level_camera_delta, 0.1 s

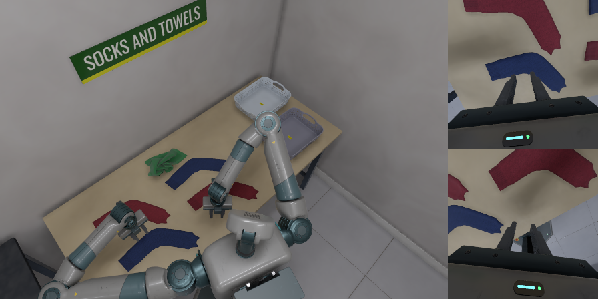R -20 1336 555, -3 100 1, 100 3 5, 39. L -368 1338 458, 6 100 3, 73 -7 68, 39. Base. Camera 1487, 1 82 58, 100 -1 0

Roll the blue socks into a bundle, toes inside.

R444525456499507502497 L452524434499493500497 B500500500
